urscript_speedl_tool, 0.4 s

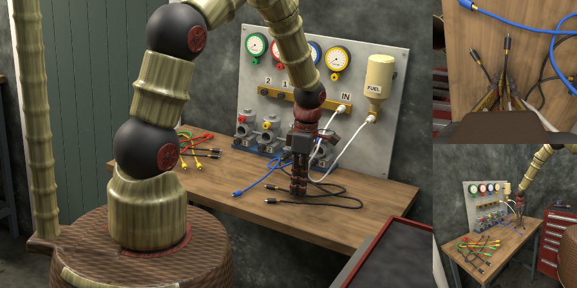R 253 720 1381, -1 100 -1, 36 1 93, 4. Base. Camera 746, 1 39 92, 100 -3 0

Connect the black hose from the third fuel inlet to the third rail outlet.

speedl(in_tool([0.001, 0.002, 0.005, 0.00, 0.00, 0.00]), a=5)
rq_move(255)
set_base([0.000, 0.000, 0.000])
